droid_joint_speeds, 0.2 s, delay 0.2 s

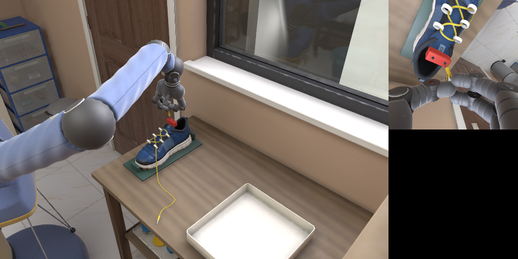R joints 133 40 -118 102 -56 41 25, 769 -124 205, 4 44 -90, -75 60 26, 0, tips 0 -8 158, 15 6 160, -15 6 159. Torso joints 398. Base. Camera 374 -1256 961, 33 74 -59, 91 -42 -2

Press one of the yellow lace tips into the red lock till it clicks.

[-0.01, 0.00, 0.00, 0.01, 0.01, -0.02, 0.00, 1.00, 0.000, 0.000, 0.000, 0.000, 0.000, 0.000, 0.000, 0.000, 0.000, 0.000, 0.000, 0.000, 0.00]
